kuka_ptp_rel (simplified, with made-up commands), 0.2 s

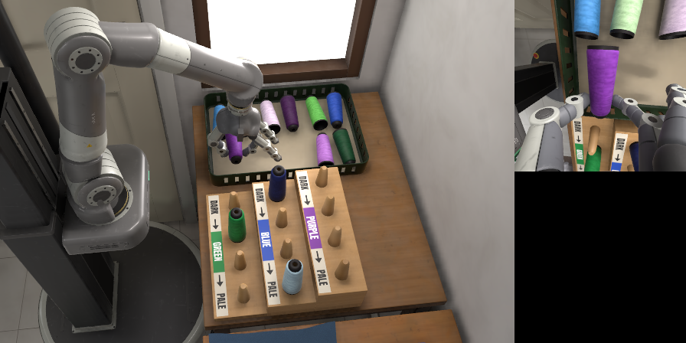R joints -22 4 -3 126 -14 64 1, 407 132 88, -9 1 -100, 100 -1 -9, 35, tips 0 -29 176, 30 114 165, 0 29 178, -30 115 165. Torso joints 581. Base. Camera 360 -745 1243, 7 57 -82, 99 -11 1

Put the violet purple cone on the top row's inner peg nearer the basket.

PTP_REL {A1 1.26, A2 -4.17, A3 -0.60, A4 -3.61, A5 0.22, A6 7.25, A7 -4.90}
GRIP(19.5)
SET_thumb({thumb_x 0.0, thumb_y -1.0, thumb_z 0.0})
SET_index({index_x 0.0, index_y -3.1, index_z 1.7})
SET_middle({middle_x 0.0, middle_y 1.4, middle_z 0.5})
SET_ring({ring_x 0.0, ring_y -2.3, ring_z 1.2})
